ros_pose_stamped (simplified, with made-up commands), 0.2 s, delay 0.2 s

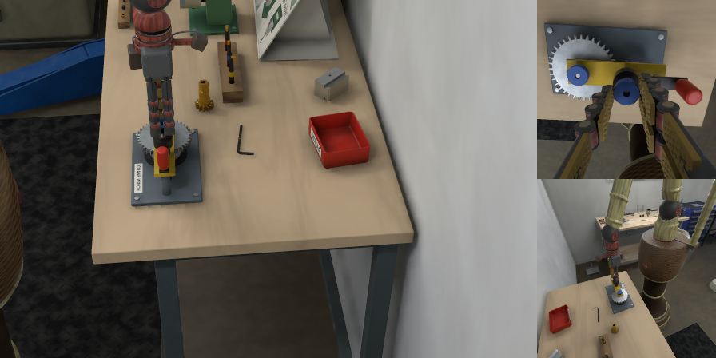R 488 -10 154, -1 0 -100, -26 -97 0, 29. Camera 69 -1293 1181, 34 67 -66, 90 -44 1
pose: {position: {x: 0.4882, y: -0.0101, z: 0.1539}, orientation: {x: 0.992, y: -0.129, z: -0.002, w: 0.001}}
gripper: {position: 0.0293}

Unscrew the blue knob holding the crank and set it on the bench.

pose: {position: {x: 0.5324, y: -0.0506, z: 0.1462}, orientation: {x: 0.951, y: -0.309, z: -0.001, w: 0.001}}
gripper: {position: 0.0197}
